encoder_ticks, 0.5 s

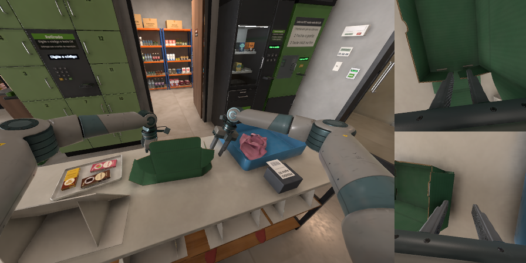R joints 86 42 -92 83 103 -72 -143, 682 -216 85, -1 35 -94, 2 -94 -35, 58. L joints 94 22 -106 79 101 -81 -33, 667 118 80, -10 1 -99, -99 -5 10, 32. Torso joints 695. Base. Camera 140 -17 620, 82 -14 -56, -17 -99 0
3022,2526,997,2996,3225,1233,422,58,3117,2298,847,2943,3201,1132,1674,32,695,0,0,2048

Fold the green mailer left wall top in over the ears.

2997,2481,1026,2998,3236,1266,460,58,3104,2299,842,2944,3194,1147,1673,35,694,0,0,2048
